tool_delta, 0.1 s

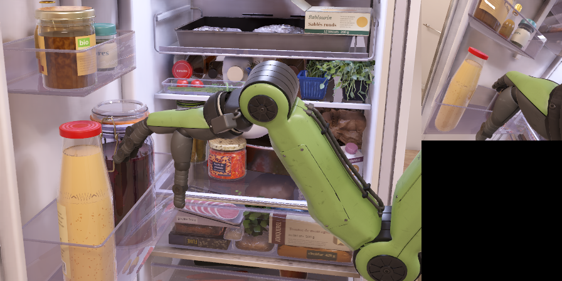R -87 309 801, -39 92 10, -75 -37 54, 96, tips 15 -12 123, 21 106 124, 4 106 125, -12 107 122. Camera 480, 0 30 95, 100 0 0

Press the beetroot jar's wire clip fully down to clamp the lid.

R497477469505497502500t500500500i500500500r500500500
